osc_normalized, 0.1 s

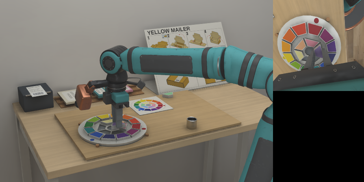R 307 351 60, 0 0 -100, -95 -31 0, 24. Camera -981 401 667, 93 -8 -36, -9 -100 0

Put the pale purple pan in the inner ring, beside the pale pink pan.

[0.000, 0.000, 0.000, 0.002, 0.000, 0.003, 1.00]
